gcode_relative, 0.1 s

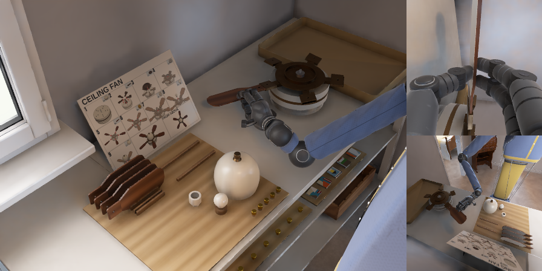R 867 -428 921, 92 -39 -10, 9 -4 99, 0, tips 0 -11 176, 15 9 177, -15 9 177. Base. Camera -21 677 1996, 53 -53 -66, -72 -69 -3

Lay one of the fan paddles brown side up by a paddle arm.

G91 G1 X-1.7 Y-6.5 Z0.3
